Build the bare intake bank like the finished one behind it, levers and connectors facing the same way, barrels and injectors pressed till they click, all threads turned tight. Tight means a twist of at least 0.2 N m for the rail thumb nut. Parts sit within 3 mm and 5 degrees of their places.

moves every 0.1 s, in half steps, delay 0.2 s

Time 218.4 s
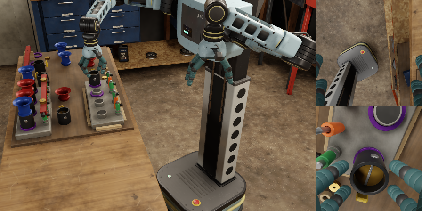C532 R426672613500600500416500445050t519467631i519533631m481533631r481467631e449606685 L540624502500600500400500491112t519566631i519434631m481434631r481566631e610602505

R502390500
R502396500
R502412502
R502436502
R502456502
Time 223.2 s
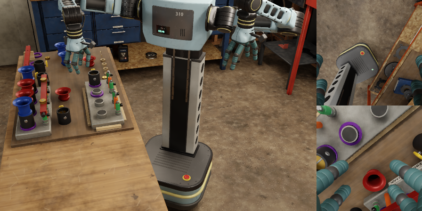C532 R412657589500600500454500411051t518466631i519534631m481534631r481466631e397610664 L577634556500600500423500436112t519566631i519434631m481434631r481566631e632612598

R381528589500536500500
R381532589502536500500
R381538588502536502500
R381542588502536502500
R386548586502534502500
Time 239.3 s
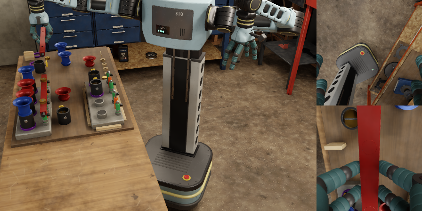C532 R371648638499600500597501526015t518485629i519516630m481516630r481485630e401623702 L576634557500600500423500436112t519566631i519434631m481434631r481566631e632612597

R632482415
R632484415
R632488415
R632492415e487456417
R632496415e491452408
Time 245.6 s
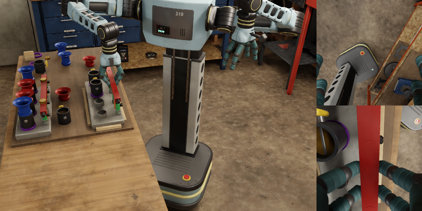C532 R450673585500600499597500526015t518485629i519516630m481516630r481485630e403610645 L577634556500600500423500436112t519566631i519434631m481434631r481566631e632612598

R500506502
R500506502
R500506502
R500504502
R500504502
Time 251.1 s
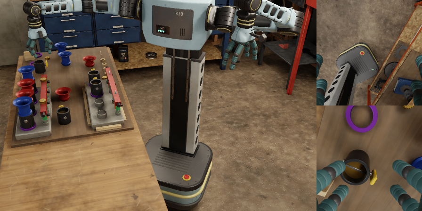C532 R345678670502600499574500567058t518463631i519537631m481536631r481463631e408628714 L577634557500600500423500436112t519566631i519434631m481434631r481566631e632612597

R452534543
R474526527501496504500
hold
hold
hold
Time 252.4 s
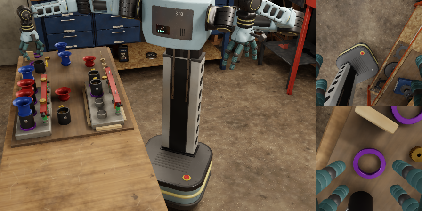C532 R335685679500600500571500571058t518463631i519537631m481536631r481463631e405627710 L576634557500600500423500436112t519566631i519434631m481434631r481566631e632612597

hold
R502516502
R502534502
R502552502
R500556500
R500546500
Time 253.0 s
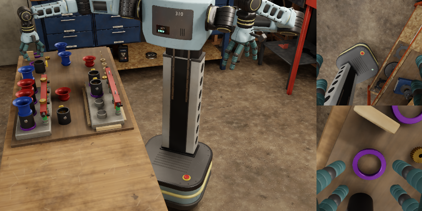C532 R335689679500600500571500571058t518463631i519537631m481536631r481463631e405628709 L577634557500600500423500436112t519566631i519434631m481434631r481566631e632612597

R502532500t500505500i500495500m500495500r500505500
R502518502
Rt500505500i500495500m500495500
R504504503t500505500i500495500m500495500r500505500
Rt500505500i500495500m500495500
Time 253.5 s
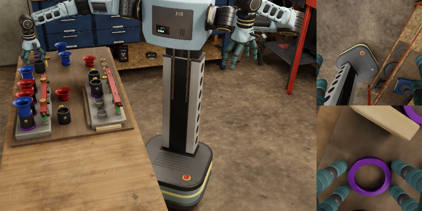C532 R335697678500600500571500571050t518467631i519534631m481533631r481466631e404628708 L577634557500600500423500436112t519566631i519434631m481434631r481566631e632612597

Ri500495500
R500502500r500505500
R502488500t500499500m500499500
R505468497r500505500
R518432483500496500500t500505499i500495499m500494499r500505499e509502516
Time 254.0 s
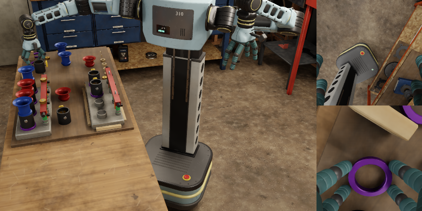C532 R335697678500600500571500571044t518471631i519531631m481531631r481469631e404628708 L577634557500600500423500436112t519566631i519434631m481434631r481566631e632612597

R533404468500490500500t500510498i500490498m500488498r500510498e510504519
R554392446500484500500t500513497i500485496m500483496r500515496
R572396429500480500500
R586410414500476500500t500510498r500512497
R593426405500474498500t500509498i500487497m500485496r500511497
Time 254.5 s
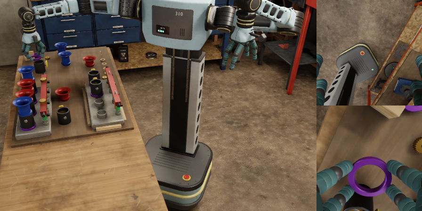C532 R342679670500600500565501576040t519473630i519529631m481530631r481472631e407628712 L577634557500600500423500436112t519566631i519434631m481434631r481566631e632612597

R601440399500472498500t500508499i500488498m500486497r500510498e494498491
R604452395500470498500m500487497r500509498e488498481
R607460392500468498500i500489498e483494474
R607468392500468498500m500488498r500509498e477490463
R609474390498468498500t500507498i500491498m500489498r500508498
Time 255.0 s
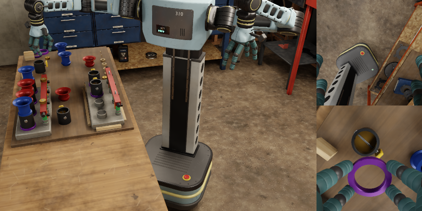C532 R362667649499600500549500587040t519472631i519529631m481529631r481472631e405627711 L577634557500600500423500436112t519566631i519434631m481434631r481566631e632612597

R609478390498470498500i500492498m500490498r500507498
R609484390498468498500t500506499m500491499r500506499
R609488388498468498500m500490498
R609494388498468498500t499508498i500489497m500488497r500509498
R609498388498468498500m500487497r500510498
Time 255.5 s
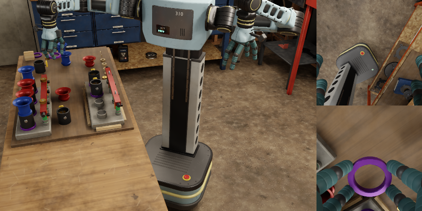C532 R382663628499600500530500595041t519472631i519529631m481530631r481472631e400622699 L577634557500600500423500436112t519566631i519434631m481434631r481566631e632612597

R611502388498468498500i500489498m500488497
R609506388498470498500t500509498
R609510388498470498500t500510498i500488497m500486497r500512497e494462382
R609514390498470498500i500487497e504466374
R609518390498468500500
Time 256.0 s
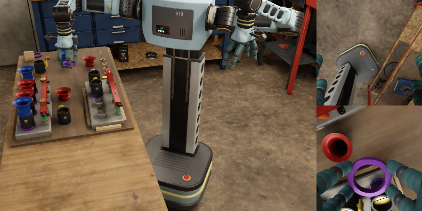C532 R404663604499600500508500600040t519472630i519529631m481529631r481472631e395615677 L577634556500600500423500436112t519566631i519434631m481434631r481566631e632612597

R609524392498468500500
R606532394498468500500t500509498i500488497r500510498
R601540397498470498500
R586550412498476500500
R567556432496482499500t499508498m500487497
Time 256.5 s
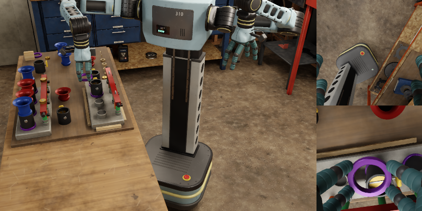C532 R426668581499600501485499599040t519472630i519529631m481529631r481472631e400611650 L577634556500600500423500436112t519566631i519434631m481434631r481566631e632612598

R543552460496488499500
R522542482
R507526495
Rt500510498i501487497m501485496r501512497
Rt500511498
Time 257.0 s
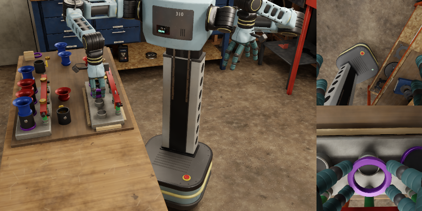C532 R438678570500600500474500597040t519472630i519528630m481529631r481472631e405615639 L577634556500600500423500436112t519566631i519434631m481434631r481566631e632612598

Ri501486497
Rt500510498r501512497
Ri501487497m501486497r501511498
Rt499509498i501488497m501487497r501510498
Ri501489498m501487497r501510498
R497500504t499508498i501489498m501488497r501510498
Ri501489498m501488497r501509498
Rm501487497r501509498
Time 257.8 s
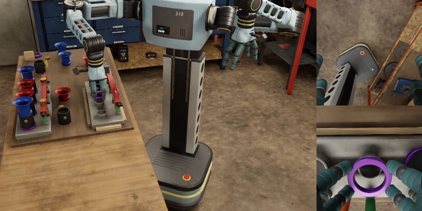C532 R437679570500600500474500597040t518472630i519529631m481529631r481472631e405615639 L577634556500600500423500436112t519566631i519434631m481434631r481566631e632612598

Rt500509498i501488497m501486497r501510498
Rt500510498i501487497m501485497r501511498
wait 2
R500508502
R500518502t500509498i501488497m501486497r501511498e503500495
R500526502
R500530502m501487497r501510498
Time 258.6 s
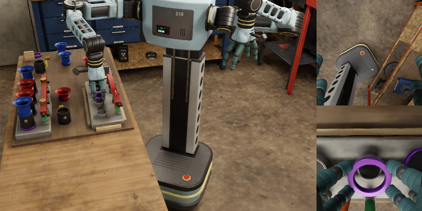C532 R437681570500600500474500597040t519472630i519528631m481529631r481472631e405615639 L577634556500600500423500436112t519566631i519434631m481434631r481566631e632612598

R500528502
R500526502i501489498m501487497r501510498
R500524502
R500524502
R500522502
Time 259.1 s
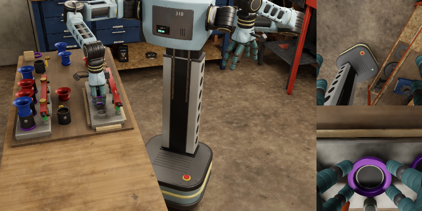C532 R437687570500600500474500597040t519472630i519529631m481529631r481472631e406617638 L577634556500600500423500436112t519566631i519434631m481434631r481566631e632612598

R500518502
hold
hold
Ri501489497m501488497r501509498
hold
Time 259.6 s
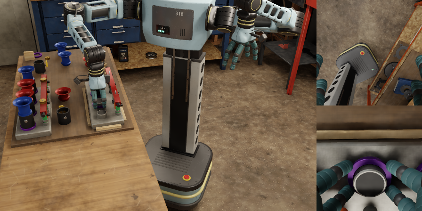C532 R437690569500600500474500597041t519472630i519529631m481530631r481471631e406618638 L577634556500600500423500436112t519566631i519434631m481434631r481566631e632612598

hold
Rt500504499i501494499m501494499r501505499
Rt500499500i500500501m500500501r500500501
R500498502t500498500i500502500m500502500r500498500
R500494502t500496500i500504500m500504500r500496500
R500482502t500493500i500506500m500506500r500493500
R500462502i500506500m500506500r500493500
R497430504i500504500m500503500r500496500
R494406511500498500500
R477396532500494500500
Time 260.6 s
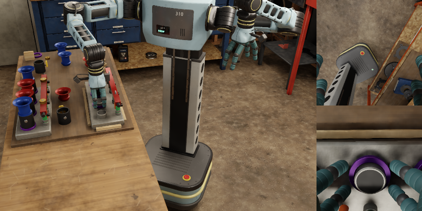C532 R437685569500600500474500597055t519464630i519536631m481536631r481464631e405616639 L577634556500600500423500436112t519566631i519434631m481434631r481566631e632612598

R455404558502490500500t499499501i500501500m500501500r500499500
R433426586502484500500
R416446607502480500500
R407466620502478498500
R405480623502476498500
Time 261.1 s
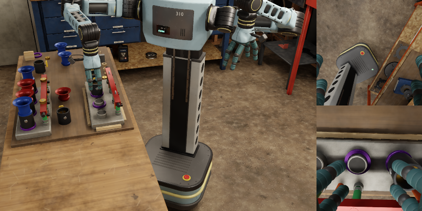C532 R428666581500600499467501594057t518463631i519536631m481537631r481464631e399611653 L577634556500600500423500436112t519566631i519434631m481434631r481566631e632612598

R404490625502476500500
R404498625502476500500
R404502625502476500500
R402506625502476500500
R404510625502476500500
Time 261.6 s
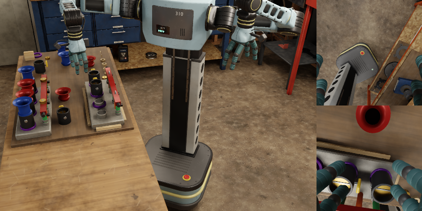C532 R407664607500600499451501587057t518463631i519537631m481537631r481464631e396617683 L577634557500600500423500436112t519566631i519434631m481434631r481566631e632612598

R404512625502478500500e536538610
R404514625502478500500e542540603
R405518623502476500500e543542587
R405520623502476502500
R405522623502476502500
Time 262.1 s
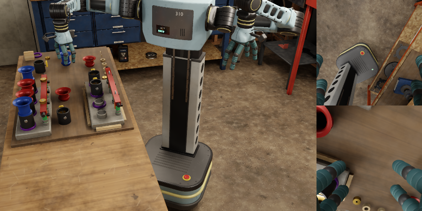C532 R387666632501600499437501578057t518463631i519537631m481537631r481464631e403625706 L577634557500600500423500436112t519566631i519434631m481434631r481566631e632612597

R404522625502476502500
R404524625502476500500e537516547
R404526625502476502500e529512535
R407526623502478502500e525510528
R406528625502478502500e518504520
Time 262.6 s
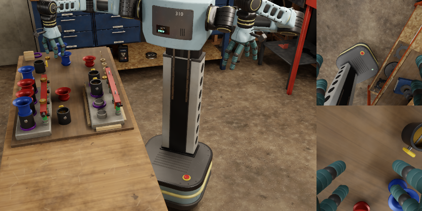C532 R367671657501600499425502566057t518463631i519537631m481537631r481464631e411630718 L577634557500600500423500436112t519566631i519434631m481434631r481566631e632612597

R406528625502478502500e508500510
R406530625502476502500e498498500
R407532623502476502500
R407534621504476503500
R410534618504478503500
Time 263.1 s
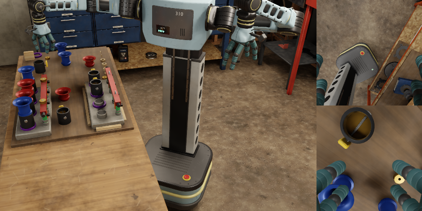C532 R349676680501600499416502554057t518463631i519537631m481537631r481464631e413630720 L577634557500600500423500436112t519566631i519434631m481434631r481566631e632612597

R418532607504480503500
R432530592502482502500
R451524567
R468516546503492505500
R483508525
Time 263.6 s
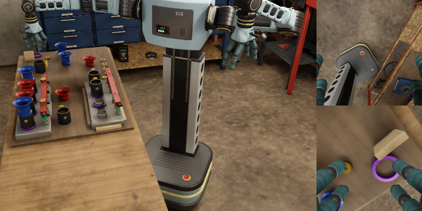C532 R332683702502600499409502541057t518463631i519537631m481537631r481464631e406627711 L576634557500600500423500436112t519566631i519434631m481434631r481566631e632612597

hold
R499500506
hold
hold
hold
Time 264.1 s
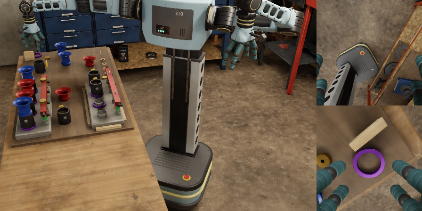C532 R328685706500600500408500539057t518463631i519537631m481537631r481464631e405626709 L576634557500600500423500436112t519566631i519434631m481434631r481566631e632612597

hold
hold
R504498501
hold
R504498499
R504498501
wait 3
R502516500
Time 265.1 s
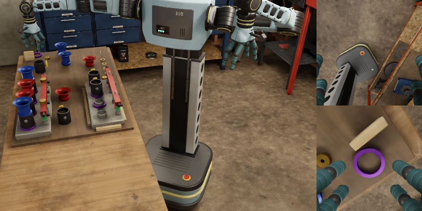C532 R329685706500600500408500539057t518463631i519537631m481537631r481464631e405626710 L576634557500600500423500436112t519566631i519434631m481434631r481566631e632612597

R502534500e499514496
R502552500
R502558500
R502548500
R502532500t500505500i500495500m500495500r500505500
R502516500
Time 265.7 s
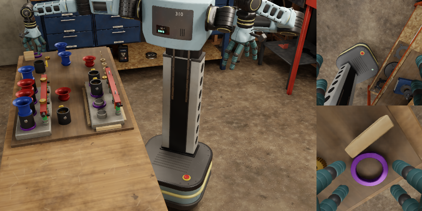C532 R329694706500600500408500539057t518463631i519537631m481537631r481464631e404629709 L576634557500600500423500436112t519566631i519434631m481434631r481566631e632612597

R502508500t500505500i500495500m500495500r500505500
R502504500t500505500i500495500m500495500r500505500
Rt500505500i500495500m500495500r500504500
R500504502500500500500t500504499i500494499m500494499r500506499
R500500502t501509499i500488498m500488498r500513498
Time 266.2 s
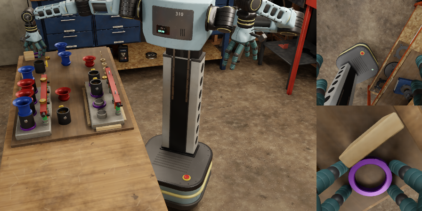C532 R329697706500600500408500539046t518468631i519530631m481531631r481469631e404629708 L577634557500600500423500436112t519566631i519434631m481434631r481566631e632612597

R500486502t501512497i500484496m500483496r500518496
R500466502i500484496
R502436502t500507498i500488497m500488497r500513497
R505412497t499505499i500489498m500489498r500511497
R518406481500502500500i500490498m500490498e515490526
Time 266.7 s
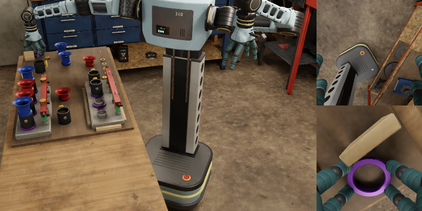C532 R329694706500600500408500539040t519472630i519528631m481528631r481472631e405628709 L576634557500600500423500436112t519566631i519434631m481434631r481566631e632612597

R533410460500504500500i500488497m500489497r500512497e520500533
R554424430500506500500t500507499i500486497m500487497r500514497
R571438407500508500500m500486496
R584454391500510500500t500508498i500485496r500515496
R590466382500512500500i500486497e520512523
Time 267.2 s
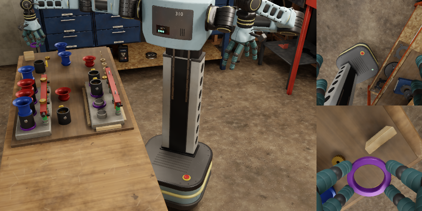C532 R336675696500600500409500541040t519472631i519528631m481528631r481472631e409628716 L576633557500600500423500436112t519566631i519434631m481434631r481566631e632612597

R593476379500512498500i500487497m500487497r500514497
R593480377498512498500
R593486377498512498500
R595488377498512498500e489504485
R595492377498512498500i500486497
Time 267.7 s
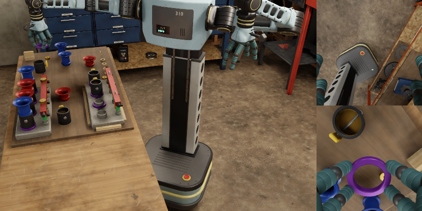C532 R354670670499600501413499549040t519472630i519528631m481528631r481472631e412629719 L577634557500600500423500436112t519566631i519434631m481434631r481566631e632612597

R593492377496512497500
R593496377498512498500
R593496377498512498500
R593498377498512498500
R595500377498512498500
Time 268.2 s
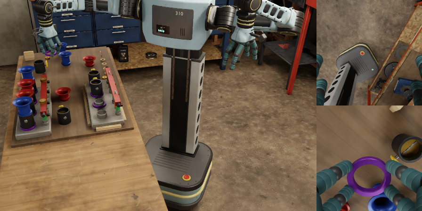C532 R373669644499600501417499556040t519472630i519528631m481528631r481472631e406626712 L577634557500600500423500436112t519566631i519434631m481434631r481566631e632612597

R595502379498512500500
R595502379498512500500
R593504377498512500500
R593504377498512498500
R593506377498512498500
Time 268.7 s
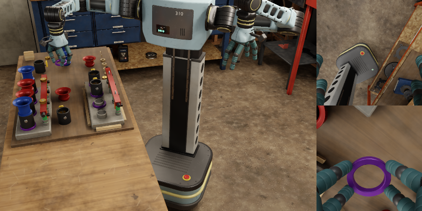C532 R390669621499600501422499563040t519472630i519528631m481528631r481472631e398621694 L577634557500600500423500436112t519566631i519434631m481434631r481566631e632612598

R593508377496512497500e490472373
R593508379498510500500e501466367
R593508379498512500500e512470366
R593508379498512500500t500507499i501486496m501487497r501515496e525474360
R593510377498512500500e535486364
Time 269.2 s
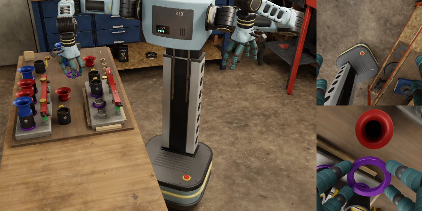C532 R409671595500600501427499569040t519472630i519528631m481528631r481472631e396614667 L577634556500600500423500436112t519566631i519434631m481434631r481566631e632612597

R593514379498512500500e546494367
R593516379496512499500e558500369
R593518380496512499500e572500372
R590518384496510499500e580506380
R579520396498510502500i501487497m501487497r501514497
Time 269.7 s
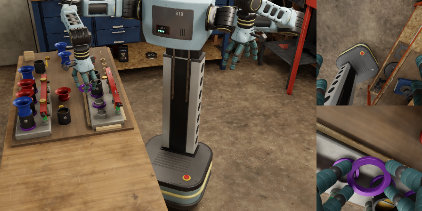C532 R430674566500600501434499576040t519471630i519527630m481528631r481472631e406612639 L577634556500600500423500436112t519566631i519434631m481434631r481566631e632612598

R568520412498508502500
R550520439498506500500
R533518462496504499500
R516512481i501487497m501488497r501514497
Ri501487497m501488497r501514497
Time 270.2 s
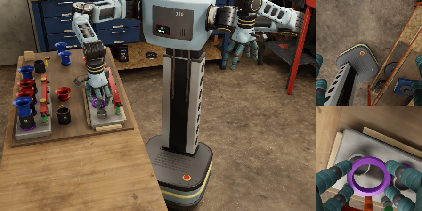C532 R443678549500600501439499579040t519471630i519527631m481528631r481471631e420615622 L577634556500600500423500436112t519566631i519434631m481434631r481566631e632612598

Ri501487497m501488497r501514497
Ri501487497m501488497r501514497
Ri501487497m501488497r501514497
Ri501487497m501488497r501514497
Ri501487497m501488497r501514496
R497498504i501487497m501488497r501514496
R495498505i501487497m501488497r501514497
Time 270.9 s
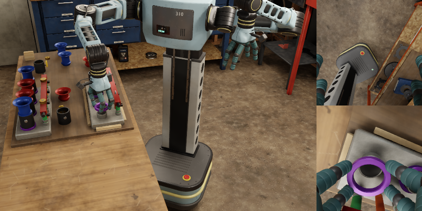C532 R444679548500600500439500579040t519471630i519528631m481528631r481471631e421616621 L577634556500600500423500436112t519566631i519434631m481434631r481566631e632612598

Ri502487497m502487497r502514497
Rt499507499i502486497m502487497r502514497
R497500504i502486497m502487497r502515497
Ri502487497m502487497r502515497
Ri502487497m502487497r502514497
Ri502487497m502488498r502514497
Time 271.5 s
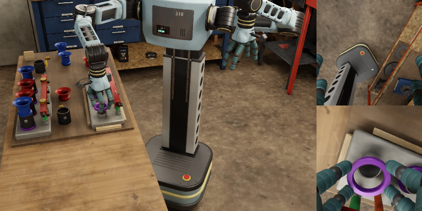C532 R443679548500600500439500579040t518471631i519527631m481528631r481471631e421616621 L577634556500600500423500436112t519566631i519434631m481434631r481566631e632612598

R499504504i502488497m502488498r502514497
R499514504t500507499i502488497m502488497r502513497
R499522504i502488497m502488497r502513497
R499528504t500506499i502489497m502489497r502513497
R499528504i502489497m502489497r502512497
R499528504i502489497m502490497r502512497
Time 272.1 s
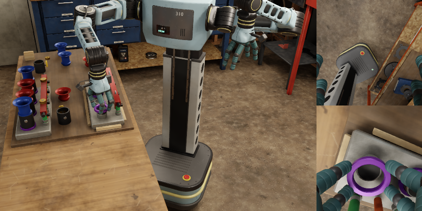C532 R443683548500600500439500579040t518471631i519528631m481528631r481471631e421617621 L577634556500600500423500436112t519566631i519434631m481434631r481566631e632612598

R499526504i502489497m502490497r502512497
R500526502i502488497m502489497r502513497
R500522502t500507499i502487497m502488498r502514497
R500518502i502487496m502487497r502515496
R499512504i502487496m502487497r502515496
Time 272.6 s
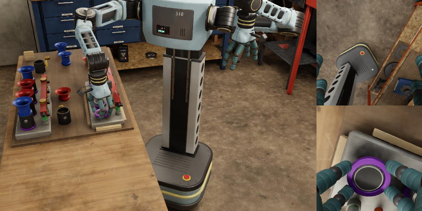C532 R443688548500600500439500579040t518471631i519528630m481528630r481471631e421620621 L577634556500600500423500436112t519566631i519434631m481434631r481566631e632612598

Ri502487496m502488497r502514496
Ri502488497m502488497r502514496
R498500502i502488498m502488498r502513497
Ri502488498m502488498r502514497
Ri502487497m502488497r502514496
Rt500505499i501490498m501491498r501510498
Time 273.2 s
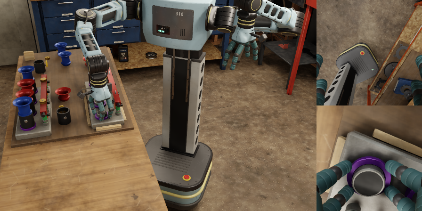C532 R443690548500600500439500579040t518471631i519528630m481528631r481471631e421620621 L577634556500600500423500436112t519566631i519434631m481434631r481566631e632612598

R500502502t500502499i500497499m500497499r500503499
Rt500499500i500501500m500501500r500499500
Rt500497500i500503500m500503500r500497500
R499498504t500495500i500505500m500505500r500495500
R499484504t500493500i500507500m500508500r500493500
R499468504t500494500i500508500m500508500
R497452505t500497500i500504500m500505500r500497500
